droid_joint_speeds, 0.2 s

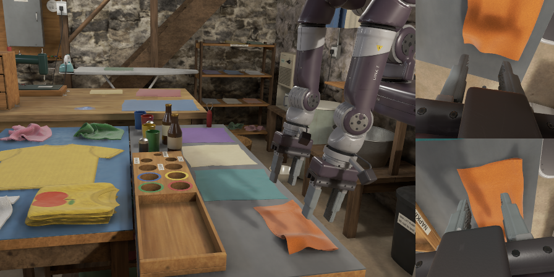R joints -15 42 32 105 -2 -11 106, 405 -96 95, 20 6 -98, -98 0 -20, 45. L joints -13 29 55 89 0 -5 -78, 405 108 95, 20 -5 -98, -98 1 -20, 45. Torso joints 834. Base. Camera 822 812 486, -21 -94 -28, -98 21 3

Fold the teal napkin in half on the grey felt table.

[0.01, 0.00, 0.00, 0.00, -0.02, -0.01, 0.01, 0.53, -0.02, 0.00, -0.01, 0.00, 0.05, 0.01, -0.03, 0.52, 0.000, -0.004, -0.008, 0.00]
